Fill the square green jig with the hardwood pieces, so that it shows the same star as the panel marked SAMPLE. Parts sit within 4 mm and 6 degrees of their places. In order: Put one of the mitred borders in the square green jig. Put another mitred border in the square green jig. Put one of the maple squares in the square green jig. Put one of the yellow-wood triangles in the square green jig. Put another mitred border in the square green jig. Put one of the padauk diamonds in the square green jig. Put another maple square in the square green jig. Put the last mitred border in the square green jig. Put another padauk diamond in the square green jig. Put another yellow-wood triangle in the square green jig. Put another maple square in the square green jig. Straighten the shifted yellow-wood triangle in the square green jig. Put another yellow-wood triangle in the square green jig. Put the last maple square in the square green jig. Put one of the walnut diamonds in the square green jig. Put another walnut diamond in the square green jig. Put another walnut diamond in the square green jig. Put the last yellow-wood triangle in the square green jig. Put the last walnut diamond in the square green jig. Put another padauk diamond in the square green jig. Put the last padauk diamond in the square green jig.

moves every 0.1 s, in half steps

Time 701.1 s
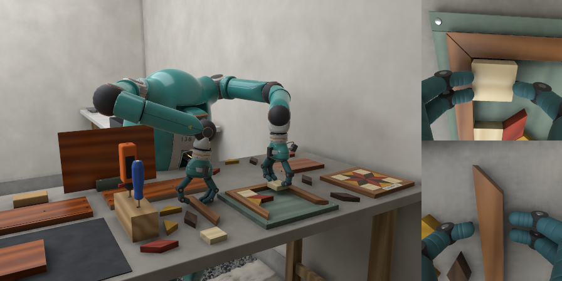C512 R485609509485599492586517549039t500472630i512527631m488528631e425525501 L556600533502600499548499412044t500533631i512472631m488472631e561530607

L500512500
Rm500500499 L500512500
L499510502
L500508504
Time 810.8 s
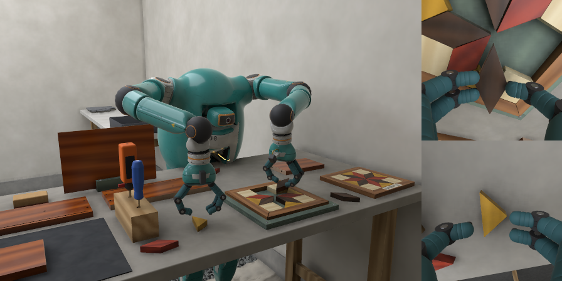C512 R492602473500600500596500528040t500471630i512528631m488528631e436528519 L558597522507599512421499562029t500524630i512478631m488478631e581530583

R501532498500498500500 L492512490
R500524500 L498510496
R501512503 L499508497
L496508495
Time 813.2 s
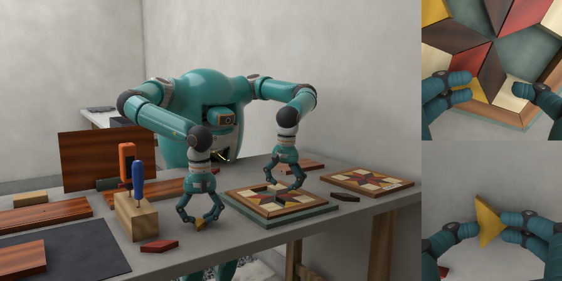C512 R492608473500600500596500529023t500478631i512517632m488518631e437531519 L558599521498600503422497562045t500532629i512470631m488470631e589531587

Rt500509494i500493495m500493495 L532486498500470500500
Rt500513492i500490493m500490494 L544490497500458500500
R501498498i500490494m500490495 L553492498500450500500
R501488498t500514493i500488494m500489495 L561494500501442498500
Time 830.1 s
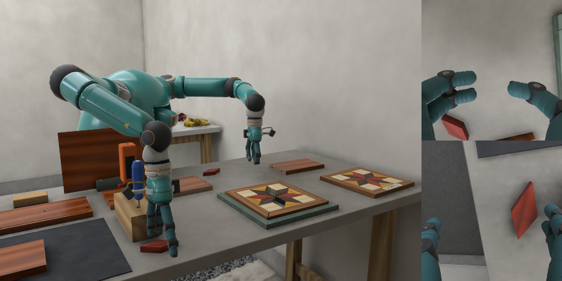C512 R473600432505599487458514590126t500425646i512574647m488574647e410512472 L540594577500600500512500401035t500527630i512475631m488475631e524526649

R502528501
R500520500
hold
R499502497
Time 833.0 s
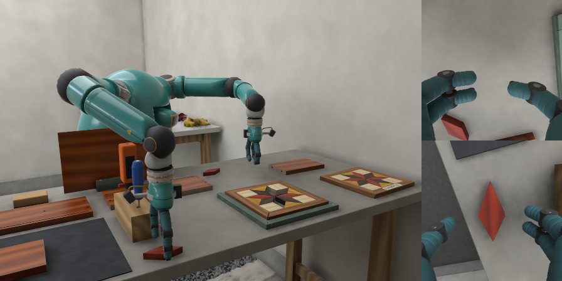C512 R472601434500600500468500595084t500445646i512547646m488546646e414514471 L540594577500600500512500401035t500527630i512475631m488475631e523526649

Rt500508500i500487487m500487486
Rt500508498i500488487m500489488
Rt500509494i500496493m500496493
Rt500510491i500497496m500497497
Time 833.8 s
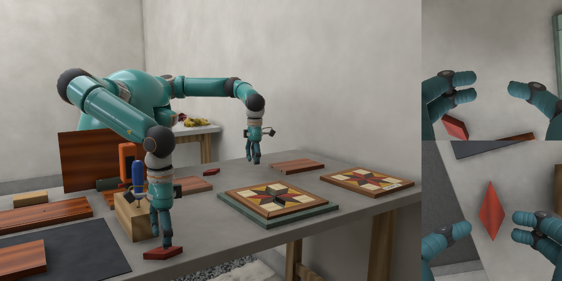C512 R472601434500600500468500595044t500468634i512530631m488530630e414514471 L540594577500600500512500401035t500527630i512475631m488475631e523526649

Rt500500496
R500504500t500500495i500501500
R498516499t500504498i500496499m500497499
R497528501t500501498i500501500m500501500
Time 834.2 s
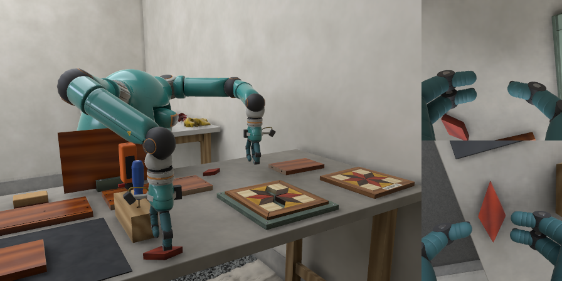C512 R472603434500600500468500595043t500469631i512529630m488529631e415515471 L540594577500600500512500401035t500527630i512475631m488475631e523526649

R497530501t500501499i500498499m500498499
R498524499t500499499i500502501m500502501
hold
R500504500
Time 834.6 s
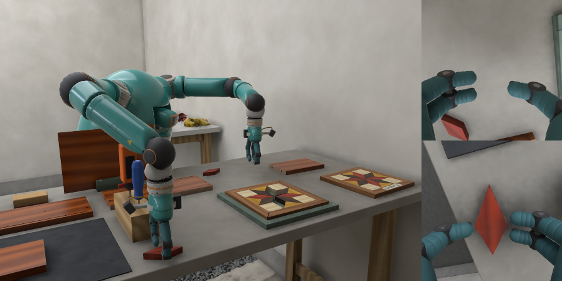C512 R472608434500600500468500595042t500469630i512529631m488529631e416517471 L540594577500600500512500401035t500527630i512475631m488475631e523526649

Ri500501500
Rm500501500
Rt500506500i500495500m500495500
hold
Ri500495500m500495500
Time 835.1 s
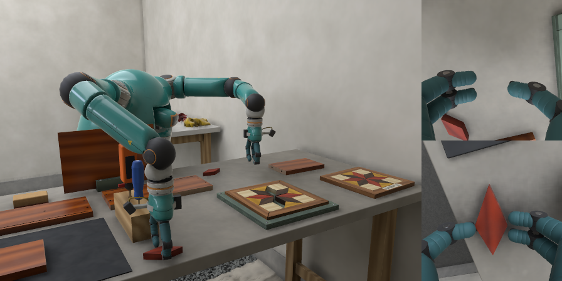C512 R472608434500600500468500595035t500474630i512526631m488526631e416517471 L540594577500600500512500401035t500527630i512475631m488475631e523526649

Rt500503500i500495500m500495500
Rt500502500i500495500m500495500
Rt500502500i500495500m500495500
Rt500500499i500495500m500498500
Rt500502498i500497498m500497498
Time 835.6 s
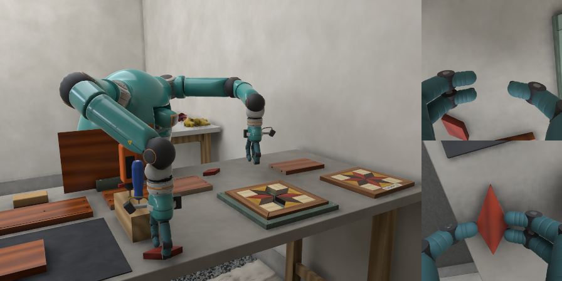C512 R472608434500600500468500595030t500475630i512521631m488522631e416517471 L540594577500600500512500401035t500527630i512475631m488475631e523526649

Rt500507496i500494497m500494497
Rt500511495i500492496m500492496
R500498500i500492496
R500488500t500513494i500490496m500490496
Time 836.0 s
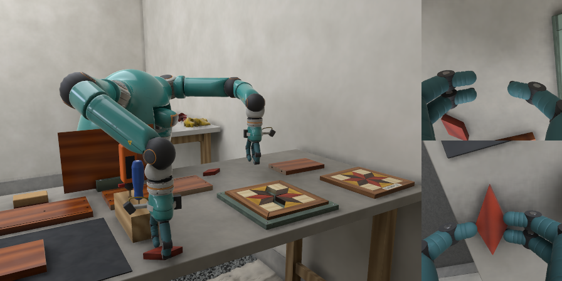C512 R472608434500600500468500595029t500475630i512521631m488521631e416517471 L540594577500600500512500401035t500527630i512475631m488475631e523526649

R502476501m500489496
R506464509502504501500t500514493i500489495
R518462520502512501500
R538472542499524502500m500488495
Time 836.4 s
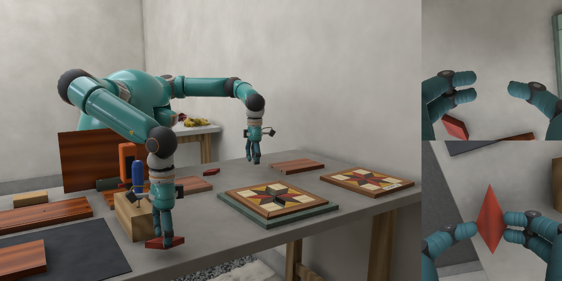C512 R474601436500600500472500596029t500475630i512521631m488521631e415514471 L540594577500600500512500401035t500527630i512475631m488475631e523526649

R554484561499536502500
R565490573501542503500t500515493
R568490577500546504500e545500504
R568490580500546504500e550498507
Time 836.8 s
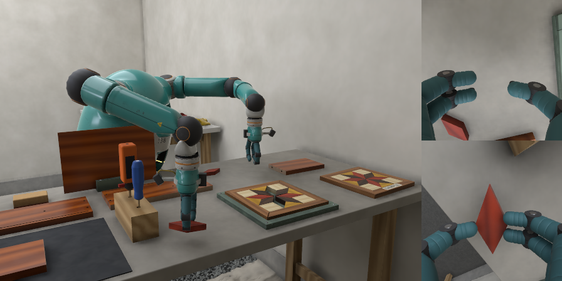C512 R487598451497600500502500600029t500475630i512521631m488521631e422514472 L540594577500600500512500401035t500527630i512475631m488475631e523526649

R570490581501546503500e556502509
R568492580501546503500
R568494580501546503500
R568494580503546502500
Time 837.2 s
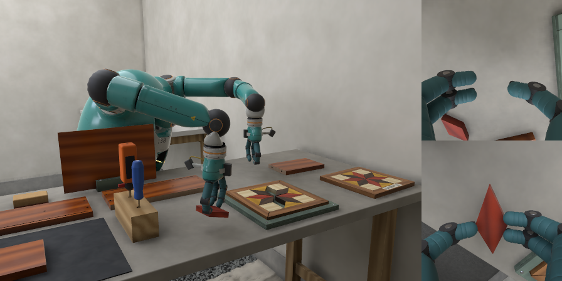C512 R500596467495600501532501595029t500475630i512521631m488521631e434515474 L540594577500600500512500401035t500527630i512475631m488475631e523526649

R569496578503546502500
R567498579503546502500
R568498580502546501500e568504530
R568500580502546501500e568500535
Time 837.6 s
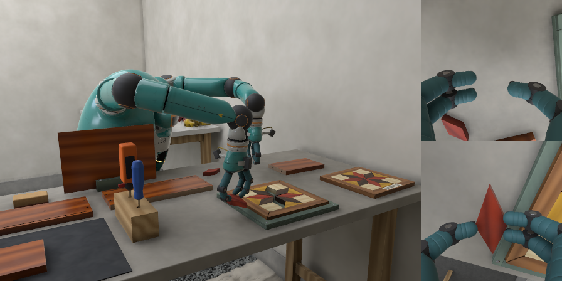C512 R517595487494600506566500575029t500475630i512521631m488521631e449517480 L540594577500600500512500401035t500527630i512475631m488475631e523526649

R568502580502546501500
R567506579503546502500
R568504577504546500500
R566506576504546500500
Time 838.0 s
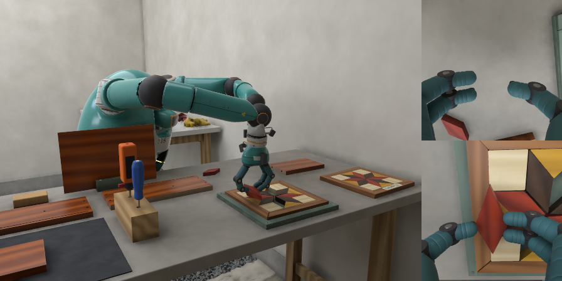C512 R532596504494599510588500548029t500475630i512521631m488521631e464520489 L540594577500600500512500401035t500527630i512475631m488475631e524526649

R563504574503544499500
R554504564503538499500e549506547
R546504554503530499500
R535502543503524499500
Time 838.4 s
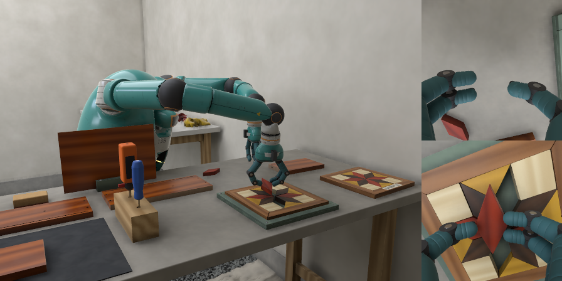C512 R544597519497599514598500521029t500475630i512521631m488521631e475523499 L540594577500600500512500401035t500527630i512475631m488475631e524526649

R526502530501518498500
R514500516
R504500505500502500500
hold
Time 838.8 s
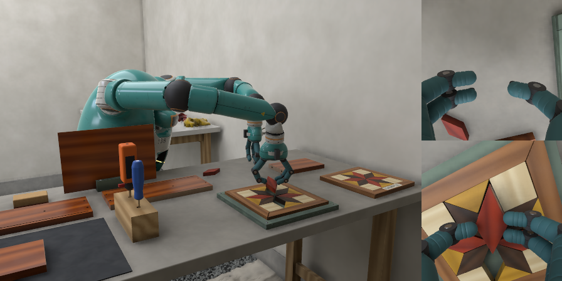C512 R548597523498599514599500512029t500475630i512521631m488521631e477523503 L540594577500600500512500401035t500527630i512475631m488475631e524526649

hold
R498508508499498502500
R498514515499498506500
R498514511
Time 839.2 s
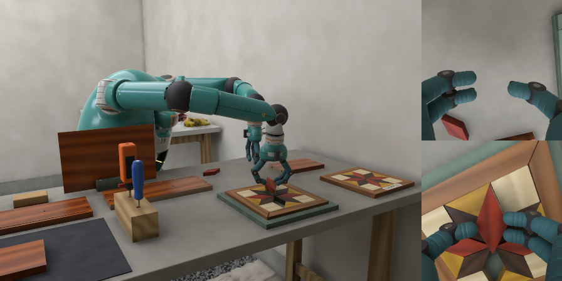C512 R548599525496599514599502513029t500475630i512521631m488521631e478524504 L540594577500600500512500401035t500527630i512475631m488475631e524526649

R500510500
R501510491
R502508485
R502506489
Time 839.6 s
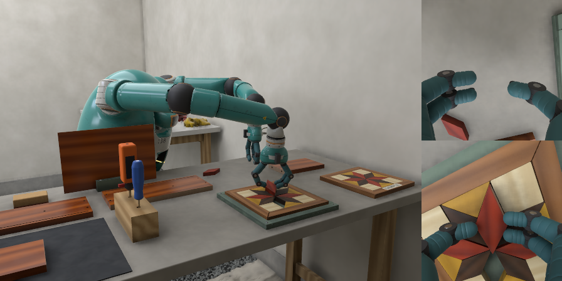C512 R548601523495599514599503513029t500475630i512521631m488521631e479526505 L540594577500600500512500401035t500527630i512475631m488475631e524526649

R499508497
R499510502
R500510504497500501500
R499510509485500498500
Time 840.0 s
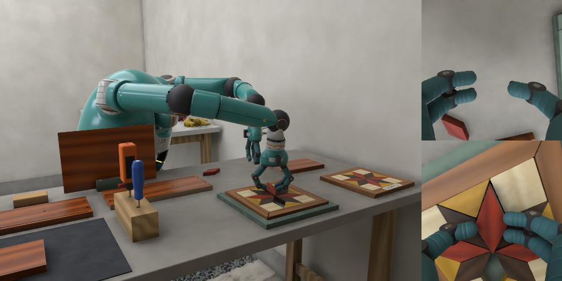C512 R548603523495599513599503513029t500475630i512521631m488521631e479527505 L540594577500600500512500401035t500527630i512475631m488475631e524526649

R499508513474500496500
R499504509480500497500
R501502503491500499500t500515491
hold
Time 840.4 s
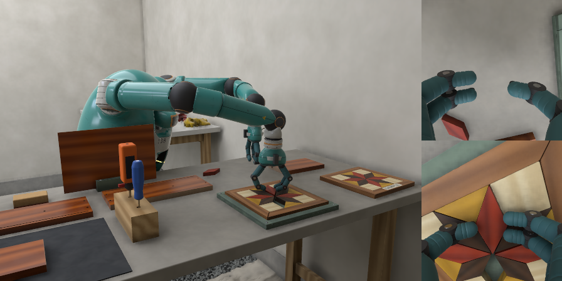C512 R548605525497600500599503513029t500475630i512521631m488521631e480525507 L540594577500600500512500401035t500527630i512475631m488475631e524526649

hold
R499498502t500512494i500491497m500491497
Rt500504498i500497499m500497499
R500498500t500499500i500501500m500501500
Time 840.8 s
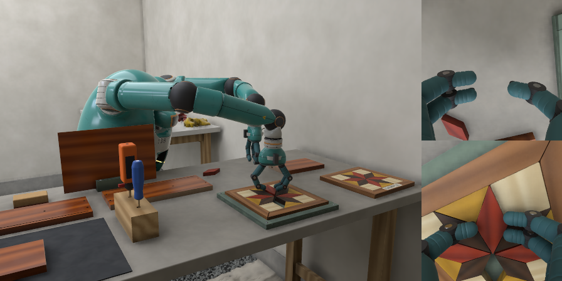C512 R547604525497600500599503513029t500475630i512521631m488521632e480525507 L540594577500600500512500401035t500527630i512475631m488475631e524526649

R500498500t500497500i500502500m500502500
R500494500t500496500i500504500m500504500
R500492500t500493500i500508500m500509500
R500484500m500508499
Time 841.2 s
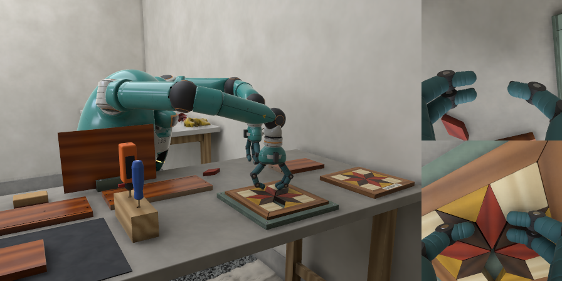C512 R548603525497600500599503513039t500470630i512526631m488527632e480524507 L540594577500600500512500401035t500527630i512475631m488475631e524526649

R496478502500502500500t500497499i500505499e497480498
R479476508500508500500m500502499e486470484
R456478515500516500500
R433484525501522498500t500501500
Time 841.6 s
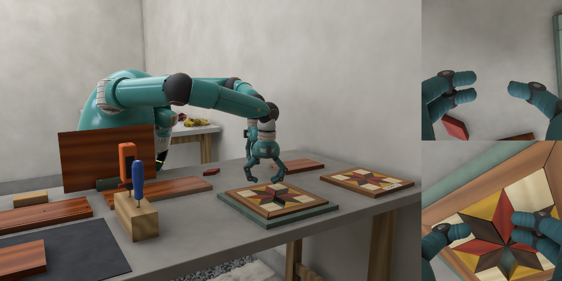C512 R541598527497600500600503505045t500468629i512530631m488530631e477519503 L540595577500600500512500401035t500527630i512475631m488475631e523526649

R421482536501528498500
R417486550500532500500e467464470
R422492565502532501500e479468485
R433500578503532499500
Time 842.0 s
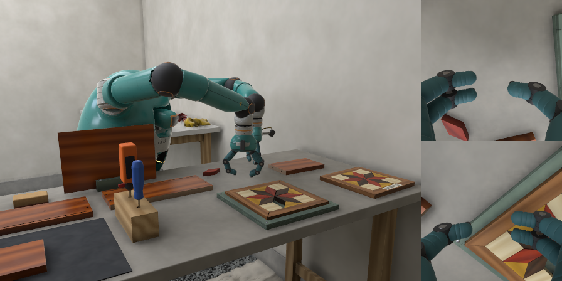C512 R523595540498600500598502481044t500469629i512530630m488530631e470511496 L540594577500600500512500401035t500527630i512475631m488475631e524527649

R444506587501534498500
R450510592500534500500
R453512595500534500500
R453512595501534498500e534494544
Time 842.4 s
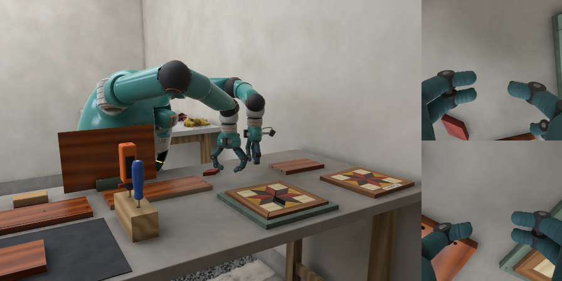C512 R512598560499600500590501457044t500469629i512530630m488530631e474510501 L540594577500600500512500401035t500527630i512475631m488475631e524526649

R453512595501532498500e537494551
R455510592500532500500e538498556
R457512589502532501500e537504558
R462508580503528499500
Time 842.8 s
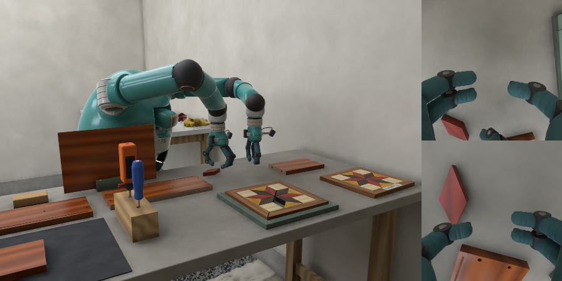C512 R502600580500600500577500437044t500469629i512530630m488530631e482509513 L540594577500600500512500401035t500527630i512475631m488475631e524526649

R465508568501524498500
R474506554500520500500
R480504540500516500500
R489502521
